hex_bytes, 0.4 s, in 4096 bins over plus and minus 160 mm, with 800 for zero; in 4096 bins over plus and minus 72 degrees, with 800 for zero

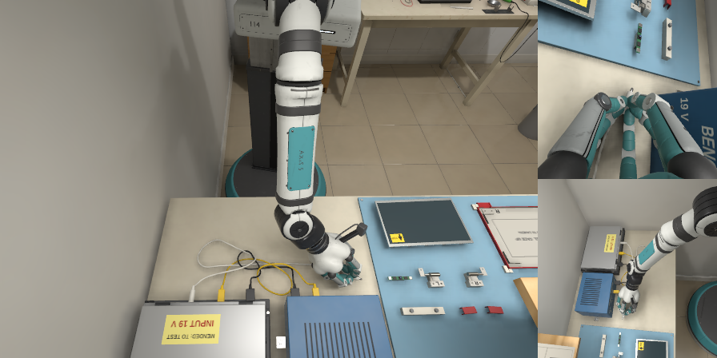R 207 696 184, 61 75 -25, -57 20 -80, 7, tips 0 -11 146, 10 -4 146, 7 8 146, -5 12 147, -11 -5 147. Base. Camera 1525, 0 82 57, 100 0 0

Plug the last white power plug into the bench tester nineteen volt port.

8F17B16DA800800800FFF800800800800800800800800800800800800800800800800800800
